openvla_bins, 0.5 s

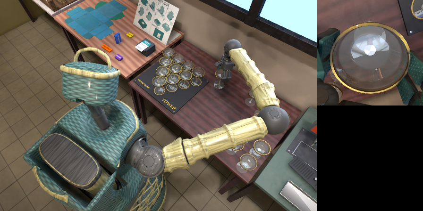R 410 -195 1324, 2 53 85, -9 -84 53, 90. Base. Camera 1279, -3 -53 -85

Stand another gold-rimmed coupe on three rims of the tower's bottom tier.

58 71 155 129 139 145 184 128 128 128
